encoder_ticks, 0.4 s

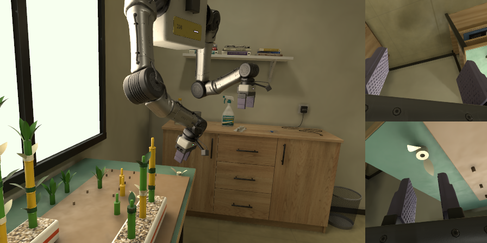R joints 24 23 -99 91 45 -70 77, 134 -70 85, -36 -3 -93, 7 -100 0, 32. L joints -16 14 -3 133 14 -115 13, 273 264 309, 0 0 -100, 0 -100 0, 94. Torso joints 652. Base. Camera 758 -923 441, -58 79 -18, 80 60 4
2322,2311,923,3086,2558,1254,2924,32,1869,2210,2015,3556,2210,740,2195,94,652,0,0,2048

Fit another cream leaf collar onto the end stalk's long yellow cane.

2347,2275,860,3068,2514,1241,2841,32,1869,2210,2015,3556,2210,740,2195,94,652,0,0,2048
